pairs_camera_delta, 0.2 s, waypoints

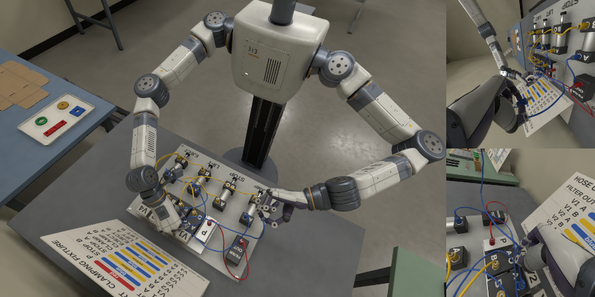R -131 253 788, 30 45 84, 34 77 -54, 2, tips 14 34 124, 16 56 126, 7 45 63, -11 43 55, -22 42 51. L 106 201 645, -63 77 9, 69 61 -39, 3, tips 18 -33 107, 18 -56 109, 7 -45 62, -10 -43 55, -22 -42 50. Base. Camera 897, 3 -57 -82

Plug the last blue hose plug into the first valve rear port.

R: position x=-1 y=+7 z=+7 rotation rx=-0.4 ry=+0.2 rz=-0.1 grip=-2 thumb thumb_x=+7 thumb_y=+30 thumb_z=-13 index index_x=+6 index_y=-29 index_z=-15 middle middle_x=+0 middle_y=+0 middle_z=+0 ring ring_x=+0 ring_y=+0 ring_z=+0 little little_x=+1 little_y=+0 little_z=+0 | L: position x=+0 y=+0 z=+0 grip=-3 thumb thumb_x=-1 thumb_y=-4 thumb_z=-4 index index_x=+2 index_y=+11 index_z=-7 middle middle_x=+0 middle_y=+0 middle_z=+0 ring ring_x=+0 ring_y=+0 ring_z=+0 little little_x=+0 little_y=+1 little_z=+0 | base forward=+0 left=+0 turn_left=+0.0
